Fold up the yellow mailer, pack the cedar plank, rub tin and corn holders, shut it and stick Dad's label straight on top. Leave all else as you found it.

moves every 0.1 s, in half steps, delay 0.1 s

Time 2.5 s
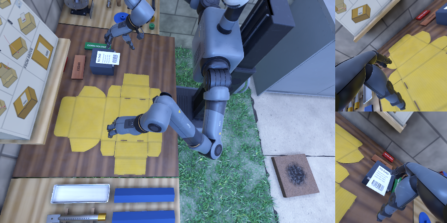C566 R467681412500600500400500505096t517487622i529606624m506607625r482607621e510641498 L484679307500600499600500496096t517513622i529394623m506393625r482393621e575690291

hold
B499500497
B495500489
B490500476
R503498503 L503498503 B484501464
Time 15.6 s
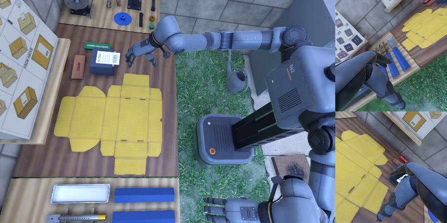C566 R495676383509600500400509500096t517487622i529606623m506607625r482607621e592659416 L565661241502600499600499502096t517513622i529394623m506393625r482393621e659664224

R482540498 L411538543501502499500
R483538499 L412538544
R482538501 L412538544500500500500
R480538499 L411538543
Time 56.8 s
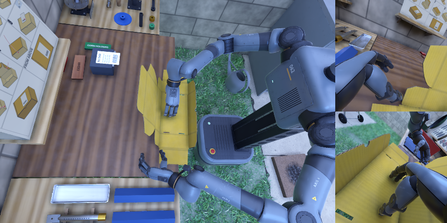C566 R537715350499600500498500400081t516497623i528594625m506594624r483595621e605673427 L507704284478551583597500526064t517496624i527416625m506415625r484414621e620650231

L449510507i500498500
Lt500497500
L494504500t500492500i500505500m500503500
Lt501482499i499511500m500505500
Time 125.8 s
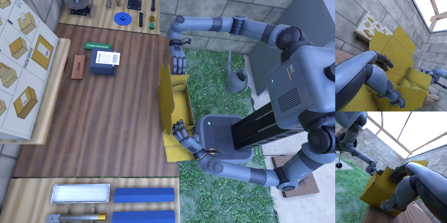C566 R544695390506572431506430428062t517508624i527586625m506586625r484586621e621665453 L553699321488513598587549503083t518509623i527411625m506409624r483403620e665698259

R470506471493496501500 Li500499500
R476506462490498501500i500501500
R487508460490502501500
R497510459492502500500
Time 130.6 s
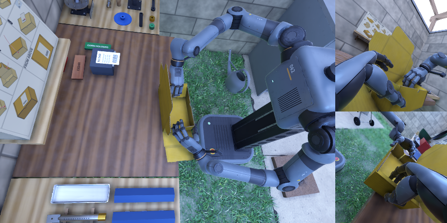C566 R540708374492600496511497401041t516529624i527587624m506586625r484581621e609652451 L553699321488514598587550503083t518510623i527411625m506409624r483403620e665698258

Rt500503500r500499500
hold
Rt500502500
Rt500503500
Rt501505498i500495500m500498500
hold
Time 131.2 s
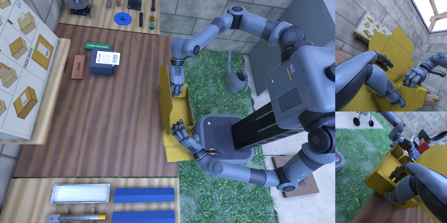C566 R540708375492600496511497401038t517532624i527587624m506587625r484581621e610652451 L553699321488514598587550503083t518510623i527411625m506409624r483403620e665698258

R497500500i500494500m500497500
Rt500504499r500498500
R497500500t500505499
R497500500t501506498i500495500
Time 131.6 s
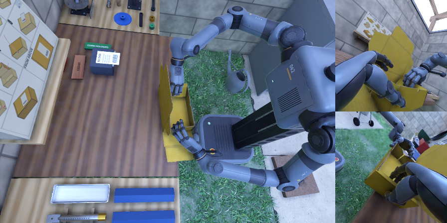C566 R540708375492600496511497401035t517533623i527585624m506585625r484581621e610652451 L553699321488514598587550503083t518510623i527411625m506409624r483403620e665698258

Rt501507498i500495500m500498500r500498499
Rt501508497i500494500r500497499
Ri500494500m500497499
Rt501509497i500494500
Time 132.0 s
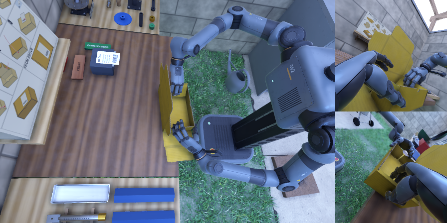C566 R540707375492600496511497401032t517535622i527584625m506584625r485579621e610652451 L553699321488514598587550503083t518510623i527411625m506409624r483403620e665698258

Rt501510498i500494500
Rt501510497i500494500m500498500
Rt501512496i500493499m500498500r500498500
R497500497t502513495i500492499m500497500
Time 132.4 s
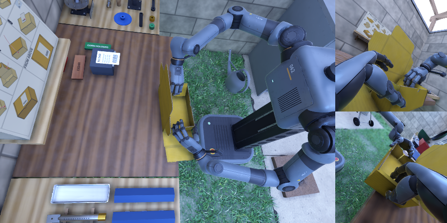C566 R540707375492600496511497401029t517536622i527582625m506582624r485578620e610652451 L553699321488514598587550503083t518510623i527411625m506409624r483403620e665698258

Rt502514495i500492499m500497500r500498500
R499500496t502515495i500492500m500497500r500498500
R499500496t502515495i500492500m500497500r500498500
R499500496499500499500t502516494i500492499m500497499r500498500
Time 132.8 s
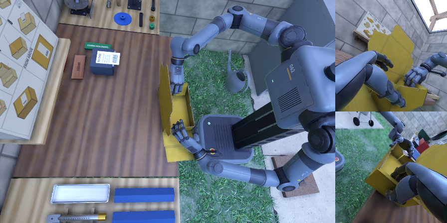C566 R540707376492600496511497401023t517539622i526578625m506579624r485576620e610651451 L553699321488514598587550503084t518510623i527411625m506409624r483403620e665698258

R499500493t502517494i500491499m500497500r500498500
Rt503518493i500491498m500497499r500497500
Rt503519493i500491499m500497500
Rt503520492i500491498m500496499r500497500
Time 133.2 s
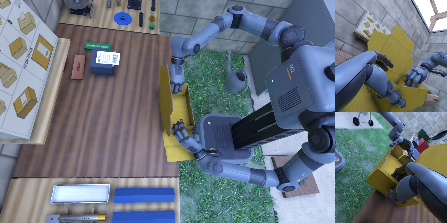C566 R540707376492600496510497401017t516541621i526574624m506575623r485574620e610651451 L553699321488514598587550503084t518510623i527411625m506409624r483403620e665698258

Rt503521491i500491498r500497500
Rt503522491i500491498m500496500r500497500
Rt504523490i500491498m500497500r500497500 L497522497
R499502487t504522490i500491498m500497500
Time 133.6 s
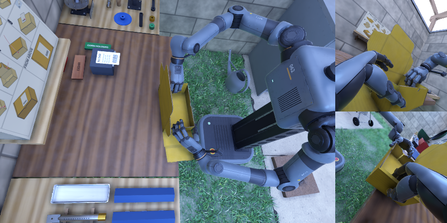C566 R540707376492600496510497401009t516544621i526569623m506571623r485571621e610651451 L553699321488514598587550503084t518510623i527411625m506409624r483403620e665698258

Rt504523489i500491498m500497499r500497500
R499504487t504523489i500491498m500497499r500497499
Rt504524488m500497499r500498500
Rt505524488i500491497m500497499r500497499
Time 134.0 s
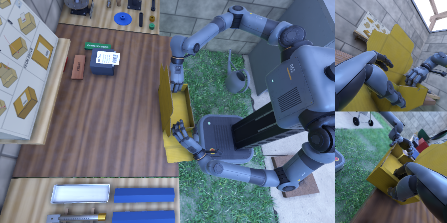C566 R540707377492600496510497401005t516547621i525567623m506569623r485569620e610651451 L553699321488514598587550503084t518511623i527411625m506409624r483403620e665698258

R500504489t505525487i500490497 L499520501
hold
hold
hold
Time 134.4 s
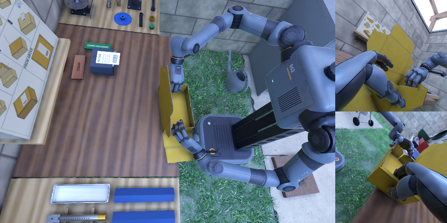C566 R540707377492600496510497401004t516547621i525567623m506568622r485568620e610651451 L553699321488514598587550503084t518511623i527411625m506409624r483403620e665698258

R502502482m500497499 Lt499498500i500498499m500498500r501509501
R504502475497498500500 L500516500t499504498i501489498m500488499r500499500
Rt505524487 L511494498t499510496i502478495m500480497r499488497
Rt505523488r500497499 L526466489t499511495i502476493m500480496r499486496
Rt505522489i499488497m500494499 L545442474t499510495m500483495r499486496
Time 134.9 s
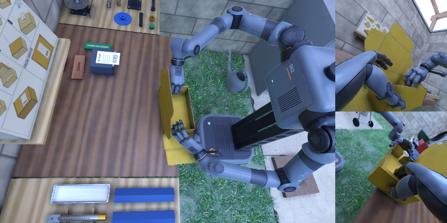C566 R540708373492600495511496401004t516549621i526568623m506570623r485570620e609652451 L554698320488514598588547504096t517517620i529395622m506395623r482396619e668696254

Ri499487496 L558440465t500505497r499489497
R508500500500504500500 L540462476
R514502500500510500500 L513488493r500498499
R514502503500512500500
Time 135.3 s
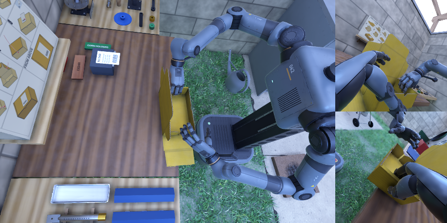C566 R541707373492600495509496401004t516549621i526569624m506569623r485570620e611652452 L564688315488514598589546504096t517523616i530384617m506382619r481383615e677691249

R514502500500512500500i499486496m500493497
R514500498500510500500 L500500500
R517500498500508500500
R510500499500506500500
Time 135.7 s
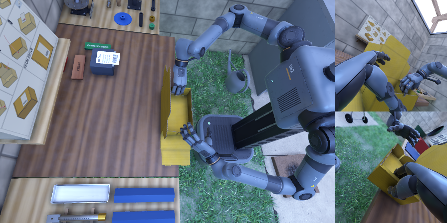C566 R545707373491600496501496400003t516549621i526569624m506569623r485569620e614651455 L563688315489513598589545504096t517524616i530384617m506382619r481383615e676692249

hold
hold
hold
hold
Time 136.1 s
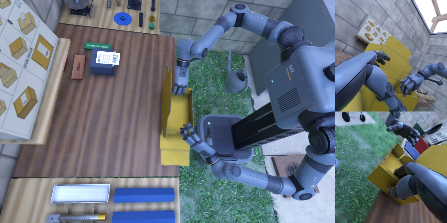C566 R545708373491600496499496400004t516549621i526569624m506569623r485569620e614651455 L563688315489513598589545504096t517524616i530384617m506382619r481383615e676692249

R500498500t504521490i500486496m500493498r500495499
R503498500
hold
hold
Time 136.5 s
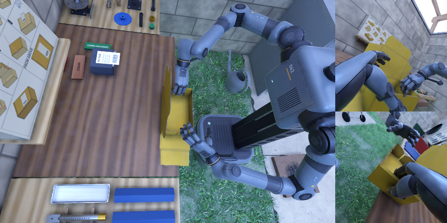C566 R546707373491600496499496400004t516549621i526569624m506569623r485569621e615651455 L563688315489513598589545504096t517524616i530384617m506382619r481383615e676692249

Ri499485496m500492497
hold
Rt502511495i500492498m500496498r500498499
R499498499t500501500i500500499m500500501r500501500
Rt500499500i500501500m500501500
R501498499t500499500i500502500m500502500r500502500
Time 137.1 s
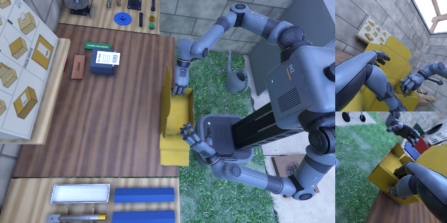C566 R545707373491600496499496400006t516547622i526570624m506570624r485570621e614651455 L563688315489513598589545504096t517524616i530384617m506382619r481383615e676692249

R501498499t500498499i500502500m500502499r500502500
R501498499t500498500i500502500m500503500r500503500
R500496497t500498499i500502500m500503500r500503500
hold
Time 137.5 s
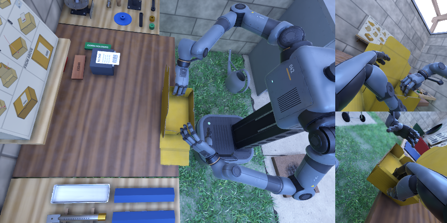C566 R546707373491600496499496400015t516543622i526574624m506574623r485573621e614651455 L563688315489513598589545504096t517524616i530384617m506382619r481383615e676692249

Rr500499500
Rr500497500
Rm500499500r500496500
Rt500503499
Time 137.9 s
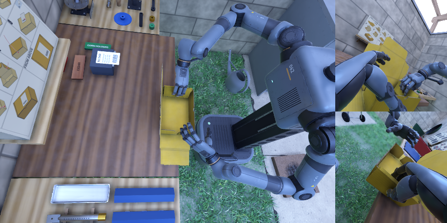C566 R546707372491600496499496400017t516541622i526575624m506575623r485572621e614651455 L563688315489513598589545504096t517524616i530384617m506382619r481383615e676692249

Rr500497500
Rt501494501i500502500m500497501r500501500
R500502497
R500502494500502500500m500497501
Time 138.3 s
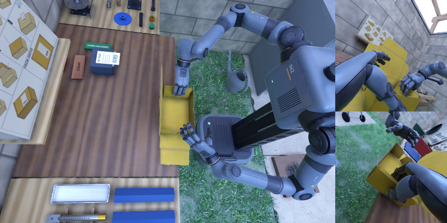C566 R546707372491600496499496400022t516537623i526577624m506574624r485572621e614651455 L563688315489513598589545504096t517524616i530384617m506382619r481383615e676692249

R500502494t502511497i500494500m500499500r500498500
R499504496t503525490i499486498m500497499r500497499
R499504496t505535483i498481496m500494498r500495499
R500504494500502500500t504527486m500492497r500495499
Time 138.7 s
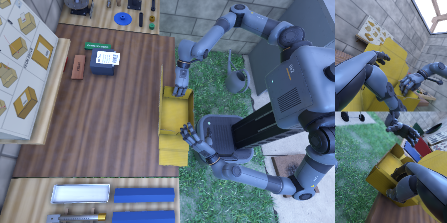C566 R545707371491600496498496400011t517545621i526573624m506573624r485571620e614652455 L563688315489513598589545504096t517524616i530384617m506382619r481383615e676692249

R500502494t504522488i499482495m500491497
R500502494t504521489m500491497r500495499
R499502496i499483496
R500504497500502500500r500495499
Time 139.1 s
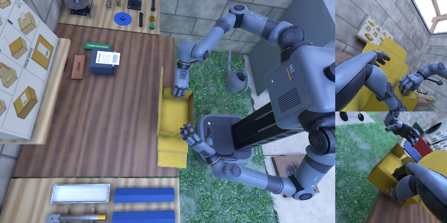C566 R545708370491600496497496400009t516546620i526572624m506571624r485570620e613652454 L563688315489513598589545504096t517524616i530384617m506382619r481383615e676692249

hold
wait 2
R501500499
R501498499
R500496500
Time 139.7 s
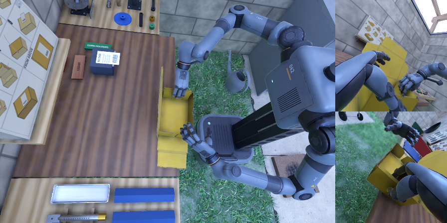C566 R546708370491600496497496400009t516546621i526572624m506571624r485570620e613652454 L563688315489513598589545504096t517524616i530384617m506382619r481383615e676692249

R499494501
R487496504500498500500
R474498508
R470498509500496500500t503521489
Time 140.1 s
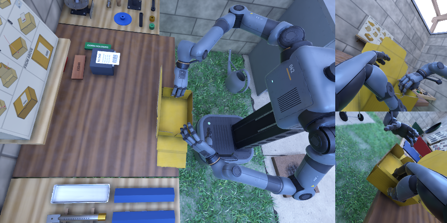C566 R543707371491600496498496400009t516546621i526571624m506571624r485570621e612652453 L563688315489513598589545504096t517524616i530384617m506382619r481383615e676692249

R470498509
R470498509500498503500
R470500509501496501500
R471500508500496500500
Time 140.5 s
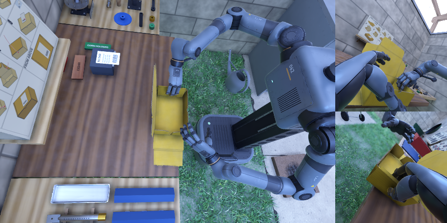C566 R536707373491600496501496400009t516546621i526571624m506571624r485570621e609653450 L563688315489513598589545504096t517524616i530384617m506382619r481383615e676692249

R471500508
R483500505
hold
hold
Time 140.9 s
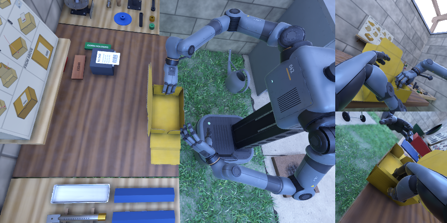C566 R532707374491600496502496400009t516546621i526571624m506571624r485570621e607653448 L563688315489513598589545504096t517524616i530384617m506382619r481383615e676692249

hold
hold
Rt503520490 L495496527499498496500t500494503i499505504m500506504r500504503e489490483
R500502500 L490492556496496493500t500489505i499510506m500512506r501510506e474482467
R500504500 L490490568495494491500t500489505i499512506m500513505r501511506
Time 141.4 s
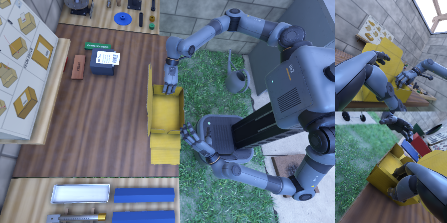C566 R532707374491600496501496400009t516546621i526571624m506571624r485570621e607653448 L562688319488514598590544504096t517521618i530385619m506385620r481385616e673690246

R500504500500498500500 L490490568496494490500i498515505m500513503r501512504
L489488570496496490500t500498501i499511502m500511501r501511501
R500500500 L491486572496496493500t500499501i499508501m500512500r501512500
L491488569496494493500t500495502i499509500m500512500r501512500e358388436
